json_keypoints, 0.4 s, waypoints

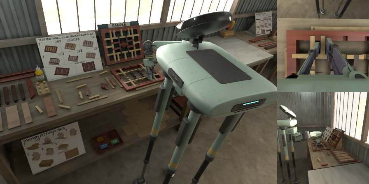R 522 0 34, -42 -9 -91, -20 98 0, 20. Base. Camera -547 612 861, 70 -34 -63, -35 -93 11
{"arm": {"points": [571.4, 10.5, 142.4, 525.5, -19.4, 33.8, 517.6, 19.8, 33.7]}, "base": [0.0, 0.0, 0.000]}

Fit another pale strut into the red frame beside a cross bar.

{"arm": {"points": [579.4, 23.9, 177.8, 531.6, -2.6, 69.1, 526.4, 37.0, 69.0]}, "base": [-0.1, 0.0, 0.000]}
